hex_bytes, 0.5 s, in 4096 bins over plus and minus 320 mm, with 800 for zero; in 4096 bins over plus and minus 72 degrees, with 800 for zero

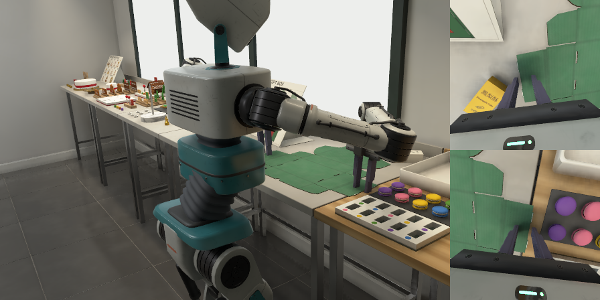R 424 567 1304, -5 100 7, 55 8 -83, 36. L 141 567 1738, 5 100 -7, 54 -8 -84, 36. Base. Camera 582, -2 30 95, 100 6 0

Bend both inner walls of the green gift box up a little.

8027B47BC7FF805802B768068497BA800800800B7B800800800
